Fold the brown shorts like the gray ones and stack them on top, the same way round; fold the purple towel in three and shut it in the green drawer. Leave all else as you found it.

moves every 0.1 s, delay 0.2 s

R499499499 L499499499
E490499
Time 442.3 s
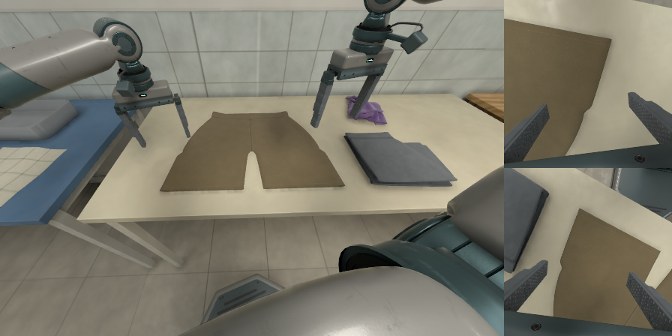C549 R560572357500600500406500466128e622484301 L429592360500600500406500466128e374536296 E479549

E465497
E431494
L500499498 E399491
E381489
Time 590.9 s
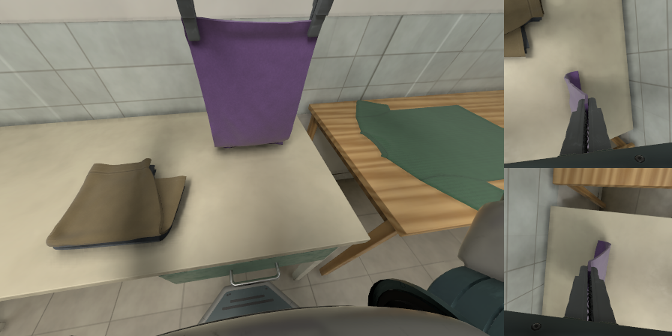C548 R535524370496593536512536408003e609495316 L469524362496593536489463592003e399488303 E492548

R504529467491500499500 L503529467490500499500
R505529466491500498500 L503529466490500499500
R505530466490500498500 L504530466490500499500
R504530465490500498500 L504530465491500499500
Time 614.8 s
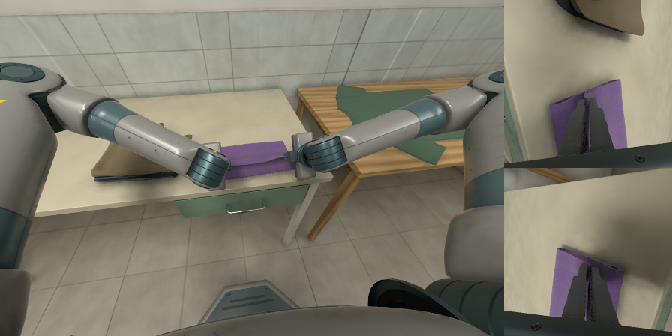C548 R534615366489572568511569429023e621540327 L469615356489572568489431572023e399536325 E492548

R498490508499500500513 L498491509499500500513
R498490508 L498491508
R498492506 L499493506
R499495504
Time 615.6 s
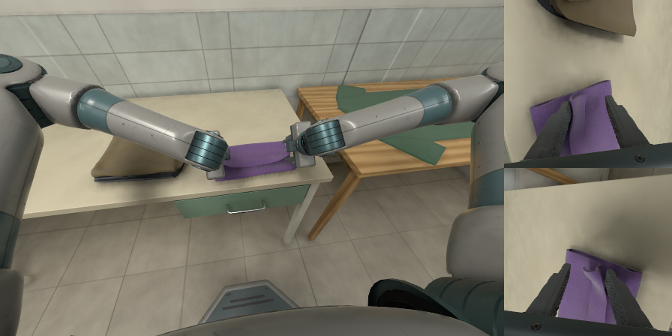C548 R533611370489574566511567427056e621536326 L469611360489574566489433573056e396533323 E492548

R499498498498500499500 L500498499498500499500
R499496498496500499500 L500496498496500499503
R499495498495500499500 L500495498495500499500
R499494498494500499503e498487499 L500494498494500499500
R499494498493500499500 L500495498493500499500
R499494498493500499504 L500494498493500499500
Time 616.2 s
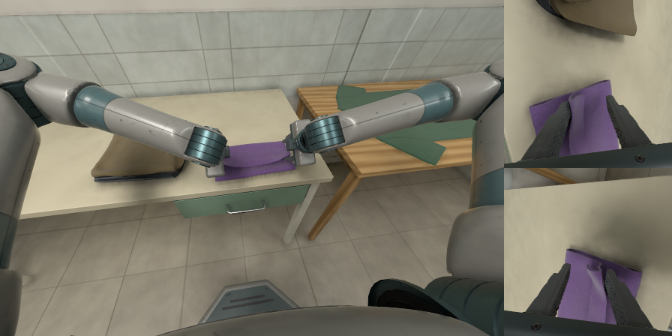C548 R533610370490577563512564424056e621534326 L469610360490577563488436576059e395532322 E492548

R499494498492500498500 L500494498492500498500
R498494497492500498500 L501494498492500498503
R498494498491500498500 L501494499492500498500
R498494497491500498503 L501494499491500498503e496492496
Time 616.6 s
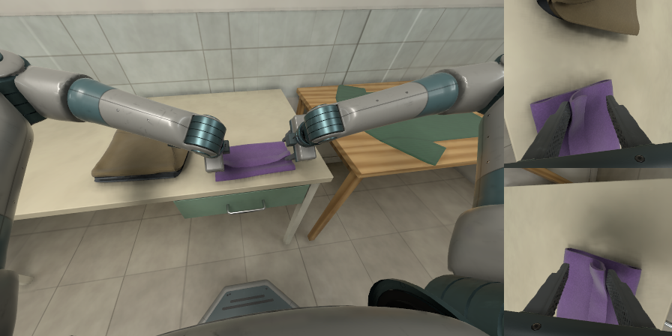C548 R533609370492583556513556418060e620530326 L469609360491583556487444582061e394530321 E492548

R498495498491500499500 L501495498491501498500
R498495498491500499500 L501496498490501498500
R498496498490500498500 L502496498490500498500
R497496498490500498503 L502496499490500498503
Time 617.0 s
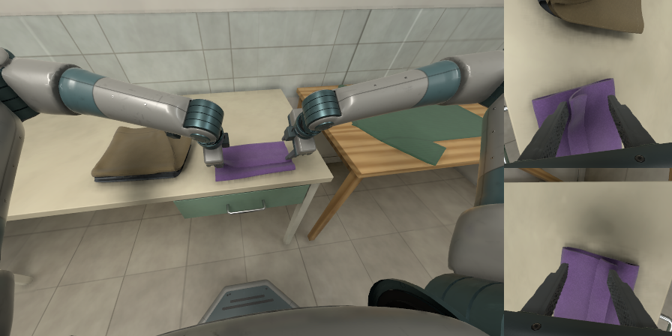C548 R533607369493587548513549414063e619527326 L470607360493587548487451586064e393528320 E492548

R497498498489500498500 L502497500490500498500
R497498498489500498500 L502499499489500498500
R497499499489500498500e488494506 L502500500489500498500
R496499499489500498503 L503500500489500498500
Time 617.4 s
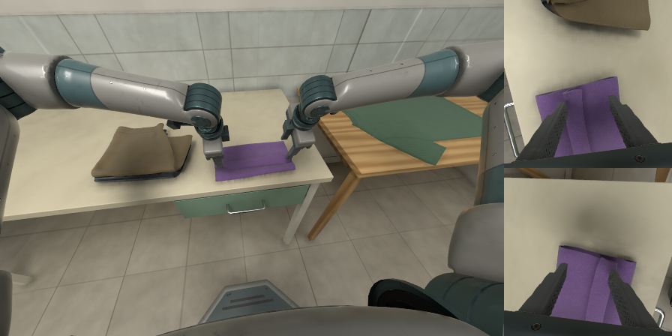C548 R532606369494592538514538409066e616525327 L471606360494592538486462591067e392527320 E492548

R495500499488500498500 L504500500489500498500
R494501499488500498500 L504501500488500498504
R493501499488500498500 L505501500488500498500
R493502499488500498503 L505502500488500498500
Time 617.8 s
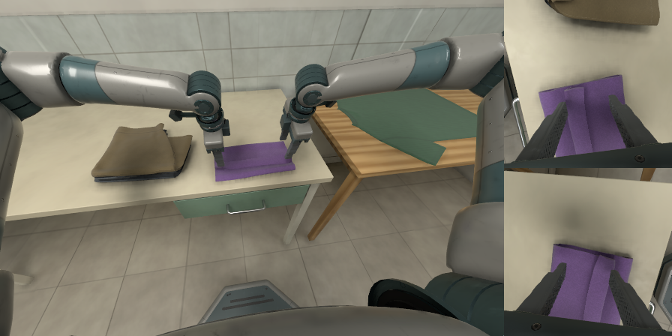C548 R531607369496597526515526405069e612523329 L472607360496597526486474595068e393529321 E492548

R493502498488500498500 L505502500488500498500
R493502498488500498500 L505502500488500498500
R494503499488500498500 L504503500488500498500
R494503499488500498500 L504504500488500498504
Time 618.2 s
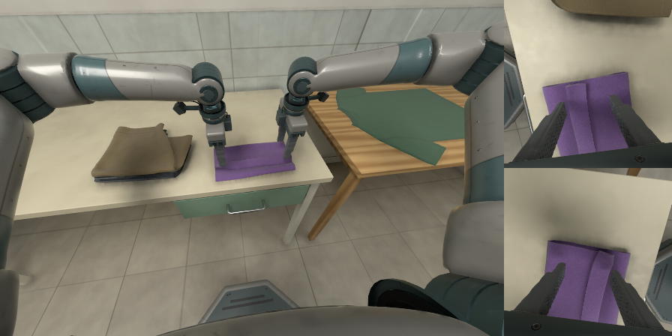C548 R529608369499599512515512402072e607524332 L473608360498599512485488598071e396531322 E492548

R495504499488500498500 L504504500488500498500e512509507
R495505499488500498504e480506511 L504504500488500498500
R497505499488500498500 L503505500488500498500
R497506498488500498505 L502507499488500497503
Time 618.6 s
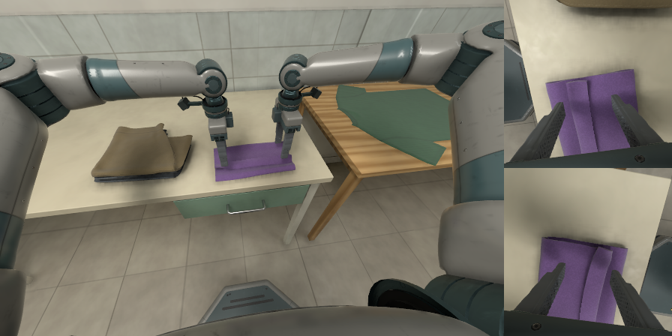C548 R527609369501600498515498401072e602526335 L475609360500600498485502599075e399534324 E492548

R499510496488500498500 L501511497488500497500
R499515494489500498500 L501515494489500498500
R501515490490500498500 L501515490490500498500
R502512486493500499500 L501512486493500499500
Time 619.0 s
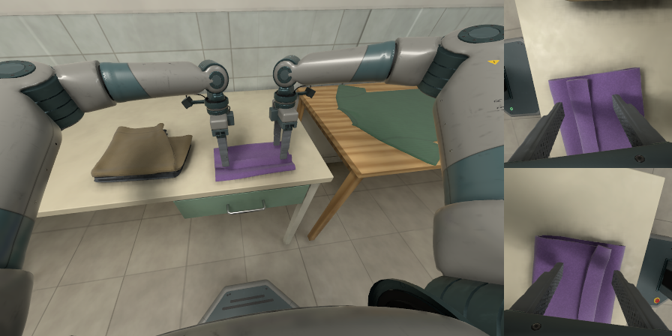C548 R526612368503599485515484402079e597529338 L476612360503599485485516598078e402539326 E492548

R503506479495500499500 L502506479495500499500
R503502474e507499497 L503502474498500500503
R504500470 L503500470
R504499469 L503499469e491497496
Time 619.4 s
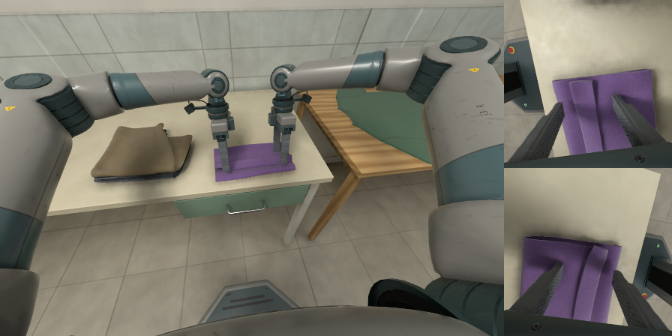C549 R527615364504597477515476404079e597531338 L476615356504597477486524596078e401542326 E492548

R504498470 L503499470e494495497
R503497471 L504497471e494496497
R504497473 L504497472e496498498
R503496474 L503495474
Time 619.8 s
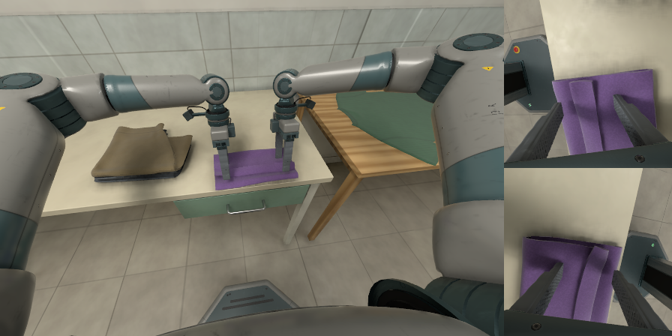C548 R528615355504597477515476404079e601529337 L477615347504597477486523596081e398540325 E492548

R502494477501500500500 L502494477500500500500
R502492480502500501500 L502492480501500500500
R502489483503500501500 L502490483503500500500
R502487485503500501500 L502487485504500500500
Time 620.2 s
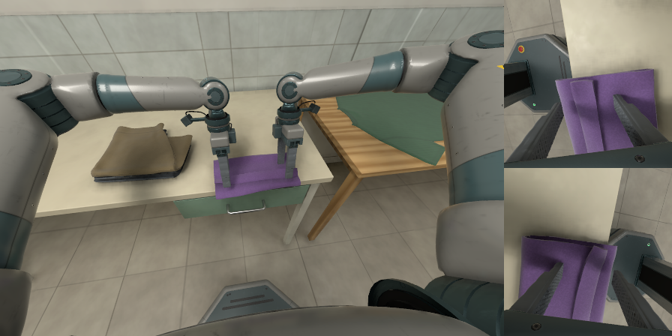C548 R529614346504597478515477404079e605528335 L478614338503597477485523596081e397539324 E492548

R501485486504500501500 L501485487504500501500
R501485488504500500500 L500485488504500501500
R501488492 L500489492
hold
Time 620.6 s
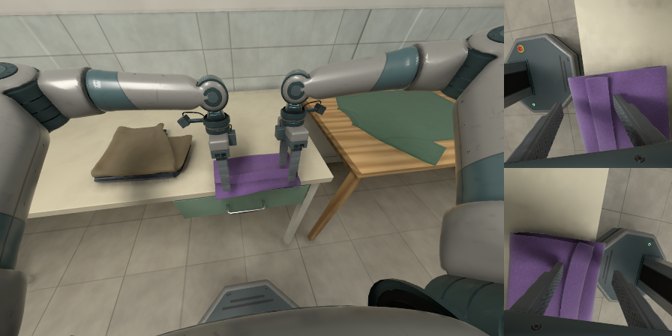C548 R530610343503598481515481403079e608525332 L479610334503598481485519597081e396535323 E492548

R500497498
hold
hold
R499499499501500501504 L500499500501500500503
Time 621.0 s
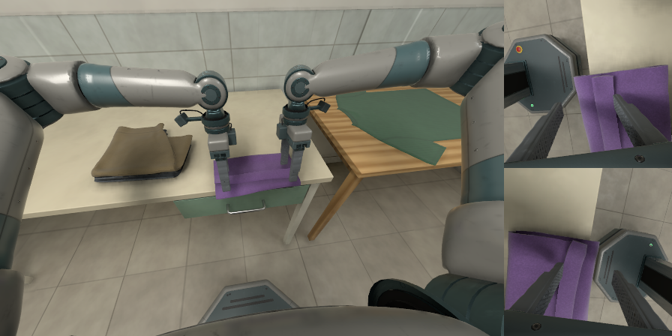C548 R530608341503598483515483403079e608524332 L479608333503598483485517597081e395534323 E492548

R498500500502500501508 L500500501502500500506
R498501501 L501500502
R497502501503501500504 L501501502503500500504
R497502501503501500500 L501502503503500500500
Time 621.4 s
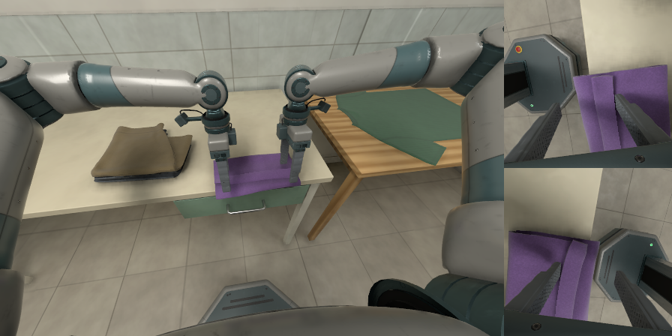C548 R530608341502599484515484403087e608524332 L479608333503599484485516598087e396534323 E492548

R497503500503500501505 L501503502503500500504
R498503500503500501500 L501504502503500501500
R499505500503500501500 L501505501503500501500
R499506499e499500501 L500506500
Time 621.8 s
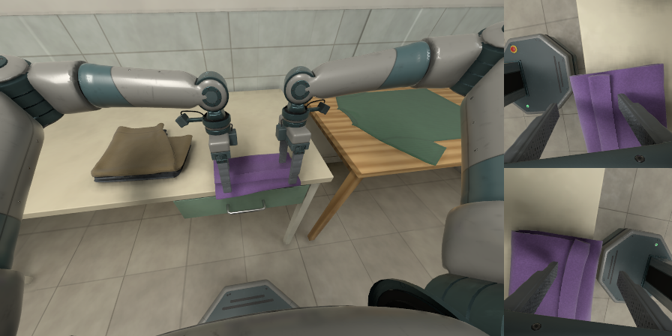C548 R529609342502599487515487402096e608524332 L479609335502599487485513598095e396534323 E492548

R500508499502500500500 L500508500502500500500
R499510499 L499511499
R499512499 L499513499
R499513499 L499513499
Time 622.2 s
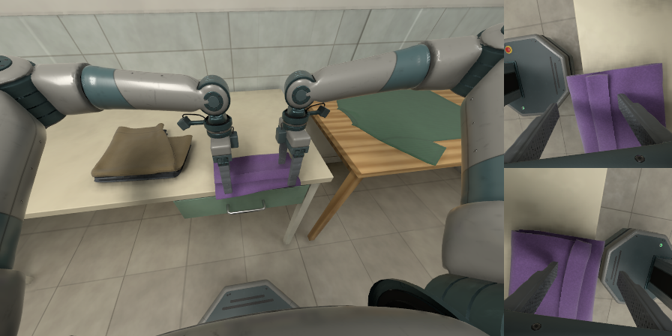C548 R529612342501599489515489402096e608525332 L480612335502599489485511598095e396535323 E492548

R500512499 L500511499
R500508496 L500507496
R501504494 L501504494e500499500
R501500490 L501501490e501498500
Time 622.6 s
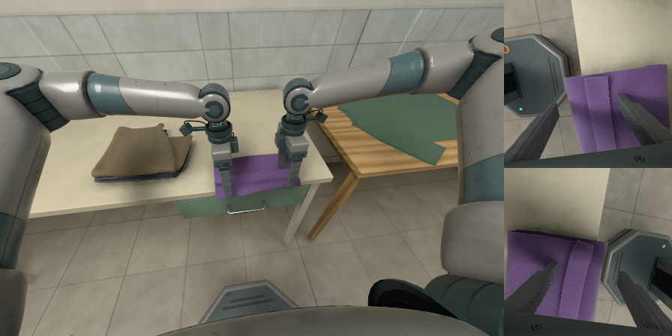C548 R529617342502599490515489402096e608527333 L480616335502599489485511598095e396537324 E492548

R501499487 L501499488
R501496487 L501496487
R501493488 L501493488
R501489489 L501489489
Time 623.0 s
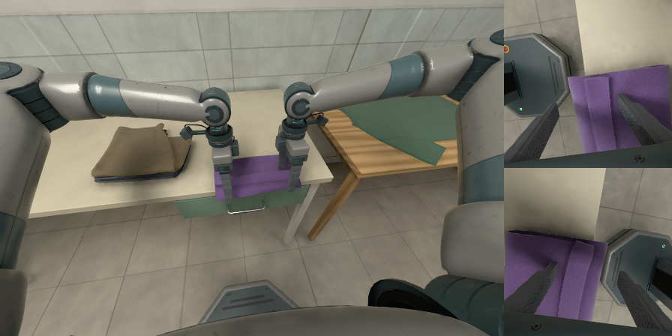C548 R529617339502599490515490402096e609527332 L480617332502599490485510598095e396536324 E492548

R501488490 L501488489
R501488489 L501488489
R501489488 L501489488
R501490487 L501491488
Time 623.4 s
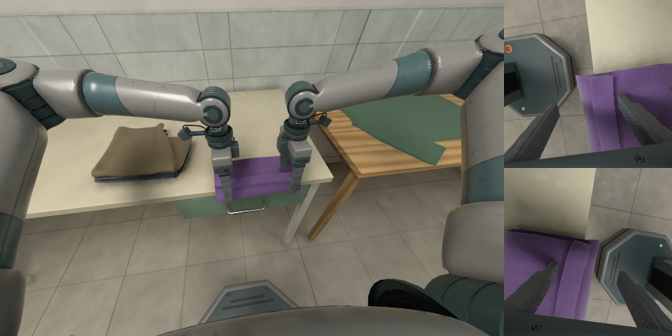C548 R530614336502599490515490402096e610525331 L480614329502599490485510598095e396534323 E492548

R501492487 L501492487
R501494486 L501494486
R502497486e502497498 L501496486
R502499485e502497498 L501499485
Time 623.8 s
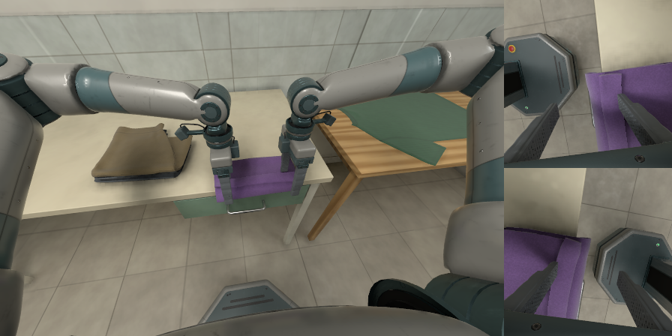C548 R530611332501599490515490402096e611524330 L481611325502599490485510598095e396532323 E492548

R502500486e503497498 L502500485
R501500486 L502501485
R501500486 L502501486
R501501486 L501501487
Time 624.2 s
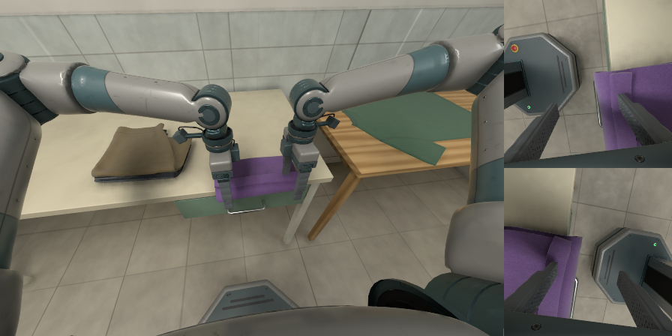C548 R531611328501599490515490402096e612522329 L481611321502599490485510598095e396532323 E492548

R501502486 L501502487
R501503487 L501503487
R501504487 L501504487
R501503488 L501503488
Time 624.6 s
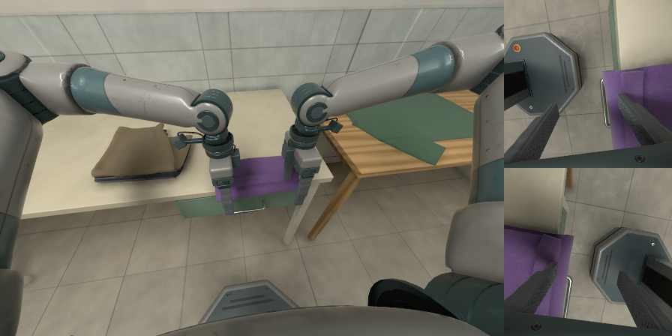C548 R531611324502599490515490402096e612523329 L482611317502599490485510598095e397532323 E492548

R501502489 L501502489
R501500490 L501500490
R500498492 L501498491
R500495493 L501495492
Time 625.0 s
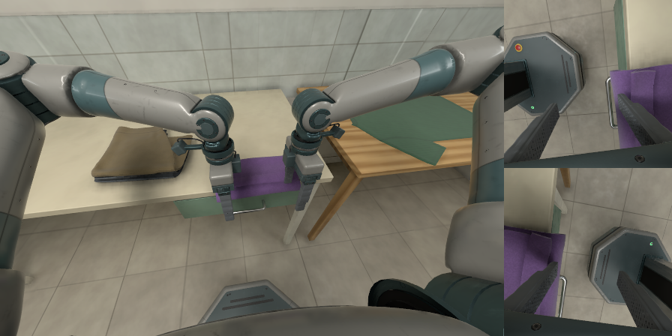C548 R532613321502599490515490402096e612523329 L482612314502599490485510598095e398532323 E492548

R500493493 L500493493
R500492493 L500492494
R500491494 L500492494
R500491495 L500491495
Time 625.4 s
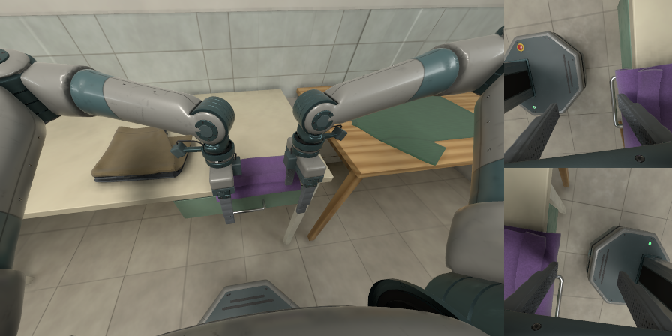C548 R532611319502599490515490402096e612522329 L483611311502599490485511598095e398531323 E492548

R500491496 L500491495e500492498
hold
R500496497
R500498498
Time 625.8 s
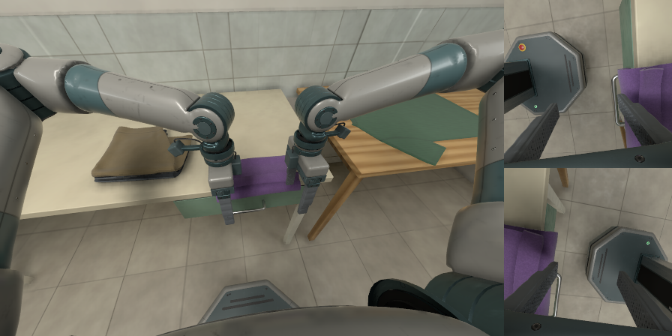C548 R532609317501599490515490402096e613520328 L483609310502599490485510598095e398529323 E492548

hold
hold
R500497506501500500494 L497497506501500500495
R501494513501501500486 L495495513501500500487
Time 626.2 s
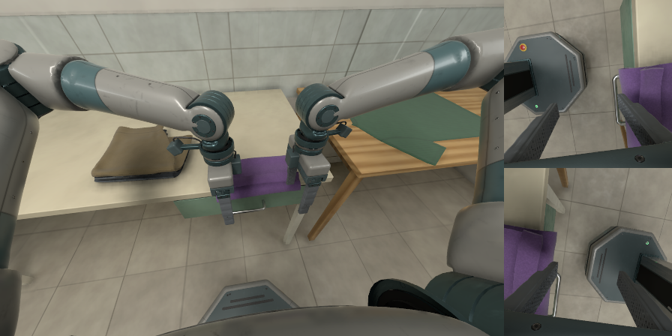C548 R532608317502599490515490402096e613520328 L483608310502599490485511598095e398528323 E492548

R501493521502501501500 L493493521502500500500
R501492526502501501491e504498496 L491493525503501500490
R501494530503501501500 L490493529503501501500
R501494533504501500489 L489494531504501501490
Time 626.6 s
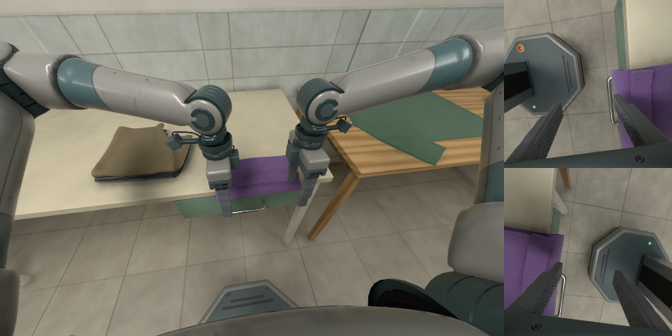C548 R533606324501600491514491401073e614520327 L481606316502600492486509599072e396528322 E492548

R501496535504501500500 L488496534504501501500
R501497537504501500489 L488498536504501501489
R501499539504501500500 L487500538503501501500
R500502542504501500490e496505504 L487502539503501500490e493504499
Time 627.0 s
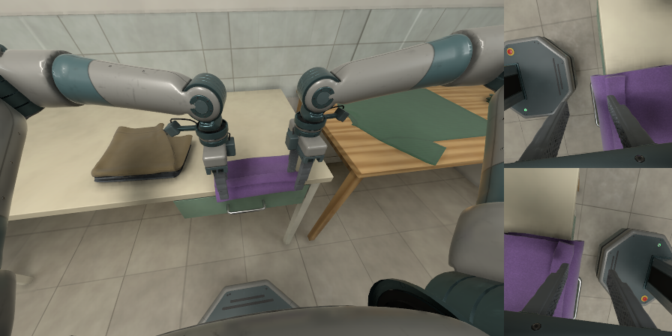C548 R533605334500600494513494401051e615520326 L478605326501600495486505599051e393528321 E492548

R500505543e495505506 L486505541503500500500
R499508543503500500491 L486508540503500500491
R499511539 L487511536503500500500
R499514534503500500496 L489514531503500500496
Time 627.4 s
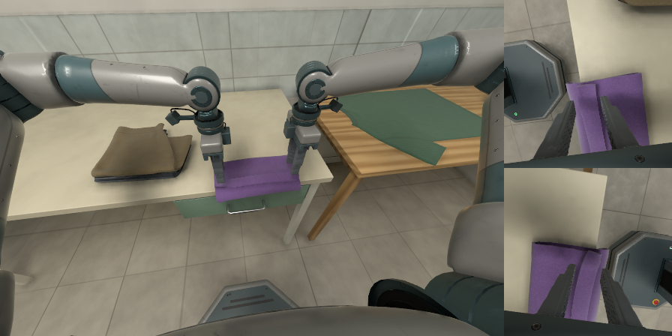C548 R533607347500600497512497401032e614522328 L474607339501600497487503599032e392530320 E492548

R500516525 L492516523
R500518517 L494519516
R501521511 L496521510
R501521507 L497522506
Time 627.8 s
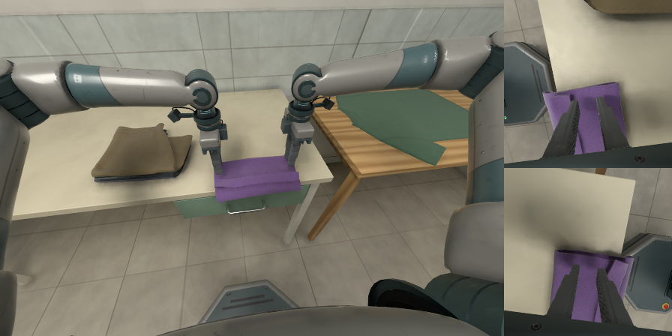C548 R533612357500600499512499401028e612526330 L471612348501600499487501599028e391534321 E492548

R500516503 L498516503
R500509501501500501497 L499509501501500500497
R499503499501500501497
R500500499
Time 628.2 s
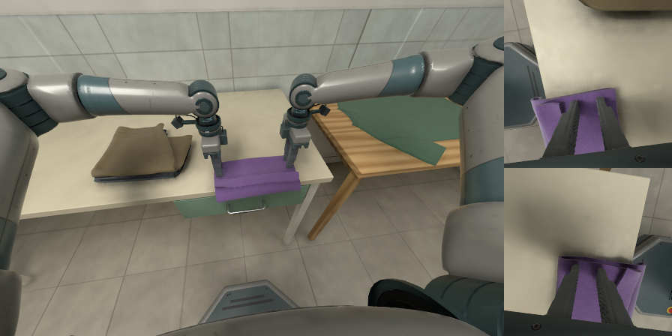C548 R534618359500600500513500401025e611529331 L470618350500600499487501599028e391538321 E492548

R500499499500500500500
hold
hold
hold
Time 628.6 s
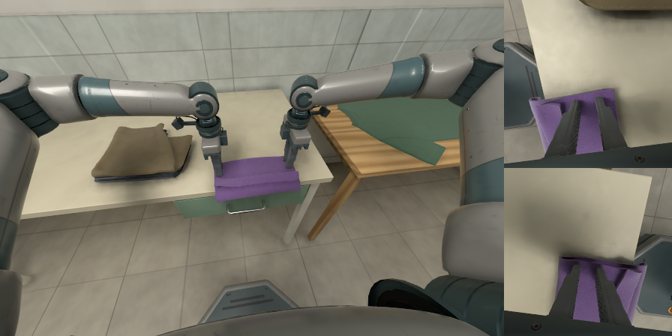C548 R534618359499600500513500401025e612530331 L470618350500600500487500599025e391538321 E492548

hold
R500500499
hold
R499501499
hold
L500500499
R500500499
hold
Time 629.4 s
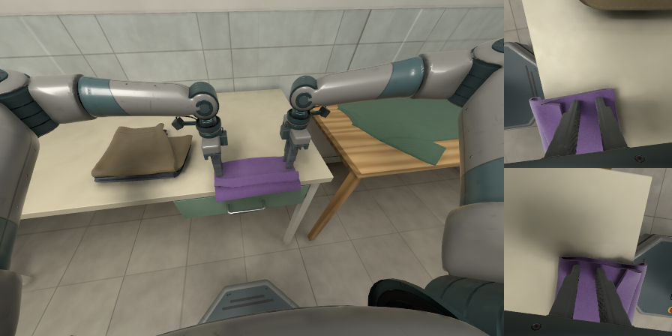C548 R534618359500600500512500401025e612530331 L470618350500600500487500599025e391538321 E492548

R500500500 L499500500
R499500503 L499500503
R499500507 L499500507
R498500511 L498500512
R498500514 L497500516
R497500515 L497500518
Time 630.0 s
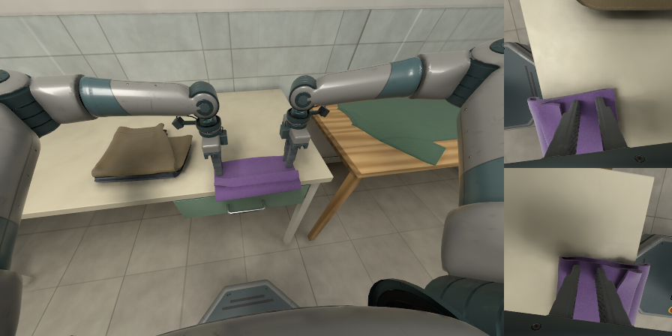C548 R533618361500600500513500401025e611530332 L470618353500600500487500599025e391538322 E492548

R497500516 L497500519
R497500516 L497500518
R497500514 L497500517
R498500512 L497500514
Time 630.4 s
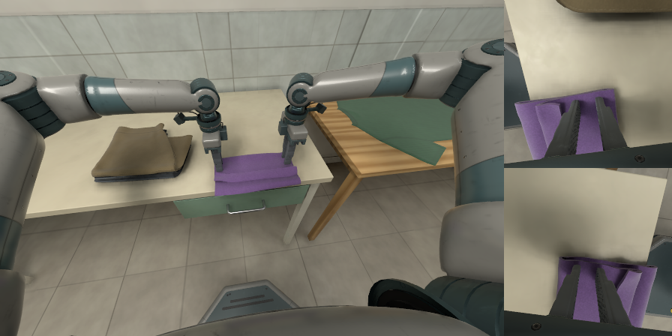C548 R533618366500600500513500401025e609531333 L469618358501600500487500599025e393539323 E492548

R498500508 L498500509
hold
hold
hold
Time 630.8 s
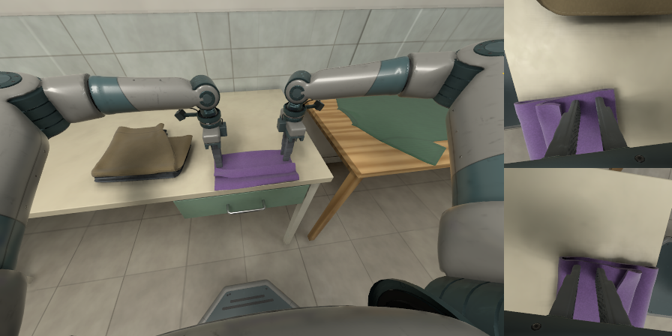C548 R532618369500600500512500401025e608532334 L469618362501600500487500599025e393540323 E492548

hold
R499498498 L500498500
R499496497 L501497499500500501500
R499496495 L502496498
R499497494 L502497496
R499498491 L502498493
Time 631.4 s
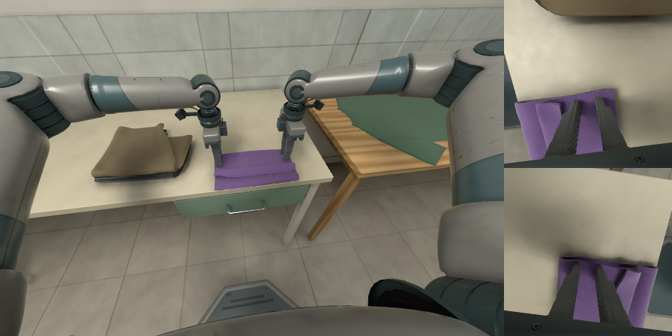C548 R532618369500600500513500401025e608531334 L469618362500600500487500599025e394539323 E492548

R499498490 L502498491
R500498488 L502499488
R500499487 L502499487
R500499487 L503499487
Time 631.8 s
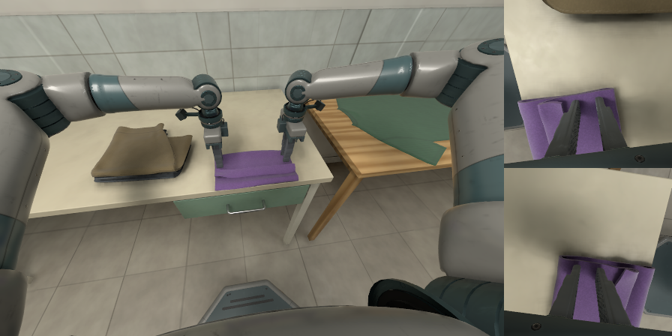C548 R532617366500600500513500401025e609531333 L470617359500600500487500599025e394539323 E492548

R500498487 L503498487
R500496487 L503496487
R500494488 L503494488
R500493488 L503494488
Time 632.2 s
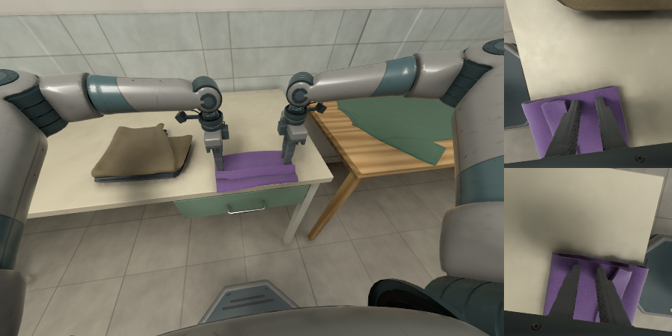C548 R532617362500600500513500401025e610531332 L471617355500600500487500599025e393539323 E492548

R499493488 L503494489
R499494489 L503495489
R499495489e499494499 L502495490
R499496490e499495499 L502495490
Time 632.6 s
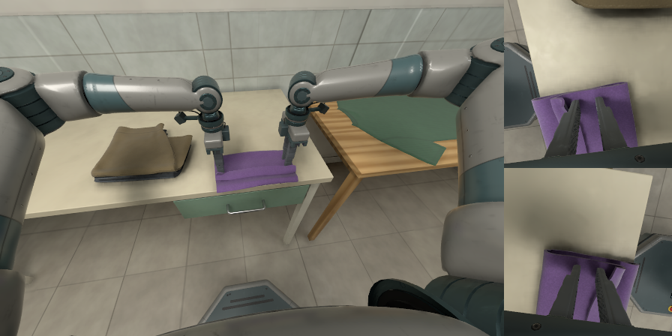C548 R532615359499600500513500401025e611529332 L472615352500600500487500599025e393537322 E492548

R499496490 L502496490
R499496490 L503496491
R499497492 L502497493
L502498495
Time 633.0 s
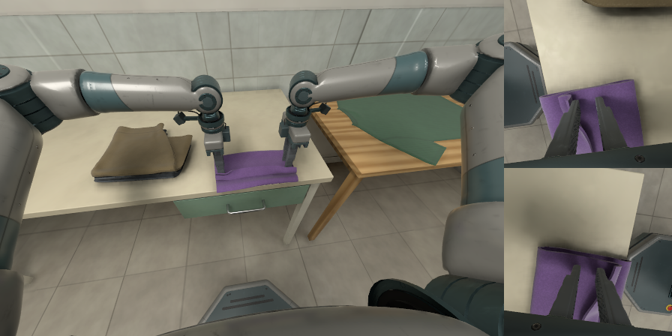C548 R532614356500600500513500401025e611528331 L473614349500600500487500599025e393537322 E492548

R499498497
L500499498
hold
hold
